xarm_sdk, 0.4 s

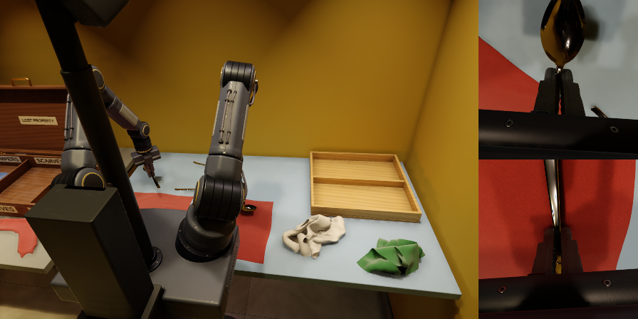R 355 -167 807, -1 0 -100, 100 0 -1, 6. L 486 234 847, 0 0 -100, 66 -76 0, 5. Base. Camera -511 -392 1634, 81 18 -56, 17 -98 -7
right.set_servo_cartesian([355.1, -167.3, 807.2, -179.7, -0.1, 89.7])
right.set_gripper_position(43)
left.set_servo_cartesian([486.4, 234.5, 847.3, -180.0, -0.2, 40.9])
left.set_gripper_position(42)
base.move(0.0, 0.0, 0.0)

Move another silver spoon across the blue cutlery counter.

right.set_servo_cartesian([354.5, -167.2, 794.4, -179.8, -0.1, 89.8])
right.set_gripper_position(21)
left.set_servo_cartesian([471.0, 228.1, 846.8, -180.0, -0.1, 25.5])
left.set_gripper_position(26)
